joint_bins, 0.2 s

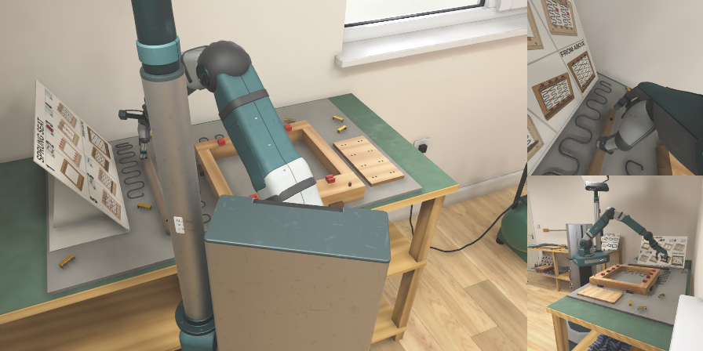R joints -47 37 90 17 30, 483 506 94, -19 24 -95, 91 41 -8, 42, tips 15 8 124, 15 86 125, 6 44 75. Torso joints 569. Base. Camera -540 -33 830, 78 14 -61, 17 -99 -1

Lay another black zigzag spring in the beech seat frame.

121 142 117 119 118 110 128 128 128 128 128 128 128 128 128 128 128 128 128
